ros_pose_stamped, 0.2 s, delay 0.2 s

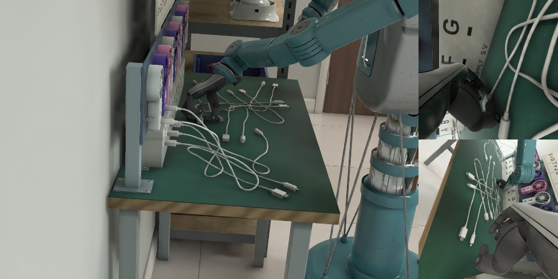R 328 -325 100, 34 -20 -92, 51 86 0, 15, tips 18 26 106, 17 68 108, 7 43 74. L 568 77 -2, -7 54 -84, -99 -12 0, 6, tips 17 -32 104, 18 -62 105, 6 -44 71. Base. Camera 453 1626 605, 5 -92 -39, -99 -8 6
right_pose: {position: {x: 0.3277, y: -0.3251, z: 0.1004}, orientation: {x: 0.256, y: 0.945, z: -0.054, w: 0.197}}
right_gripper: {position: 0.0148}
right_thumb: {thumb_x: 0.0176, thumb_y: 0.0258, thumb_z: 0.1065}
right_index: {index_x: 0.0171, index_y: 0.0679, index_z: 0.1077}
right_middle: {middle_x: 0.0066, middle_y: 0.0432, middle_z: 0.0742}
left_pose: {position: {x: 0.5681, y: 0.0766, z: -0.0022}, orientation: {x: -0.716, y: 0.637, z: 0.213, w: 0.188}}
left_gripper: {position: 0.0057}
left_thumb: {thumb_x: 0.0173, thumb_y: -0.0320, thumb_z: 0.1041}
left_index: {index_x: 0.0183, index_y: -0.0618, index_z: 0.1048}
left_middle: {middle_x: 0.0063, middle_y: -0.0436, middle_z: 0.0714}
base: {forward: 0.0000, left: 0.0000, turn_left: 0.000}

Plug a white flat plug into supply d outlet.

right_pose: {position: {x: 0.3277, y: -0.3252, z: 0.1005}, orientation: {x: 0.256, y: 0.945, z: -0.054, w: 0.197}}
right_gripper: {position: 0.0151}
right_thumb: {thumb_x: 0.0179, thumb_y: 0.0253, thumb_z: 0.1062}
right_index: {index_x: 0.0171, index_y: 0.0679, index_z: 0.1076}
right_middle: {middle_x: 0.0066, middle_y: 0.0432, middle_z: 0.0743}
left_pose: {position: {x: 0.5685, y: 0.0768, z: 0.0126}, orientation: {x: -0.715, y: 0.638, z: 0.214, w: 0.188}}
left_gripper: {position: 0.0000}
left_thumb: {thumb_x: 0.0185, thumb_y: -0.0415, thumb_z: 0.1010}
left_index: {index_x: 0.0201, index_y: -0.0516, index_z: 0.1014}
left_middle: {middle_x: 0.0064, middle_y: -0.0437, middle_z: 0.0666}
